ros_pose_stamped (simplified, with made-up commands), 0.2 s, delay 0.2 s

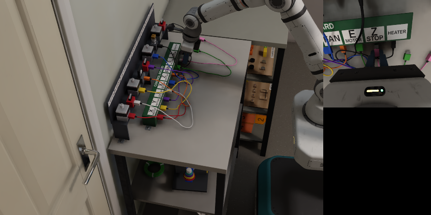R 626 -186 34, 17 -2 -98, -11 -99 0, 13. Base. Camera 438 1260 1314, 14 -66 -73, -99 -15 -6
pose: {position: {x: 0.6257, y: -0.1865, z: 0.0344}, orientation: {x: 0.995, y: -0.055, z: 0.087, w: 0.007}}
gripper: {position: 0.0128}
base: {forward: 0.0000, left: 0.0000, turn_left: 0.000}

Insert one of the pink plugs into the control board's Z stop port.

pose: {position: {x: 0.6314, y: -0.1872, z: 0.0352}, orientation: {x: 0.994, y: -0.055, z: 0.092, w: 0.006}}
gripper: {position: 0.0000}
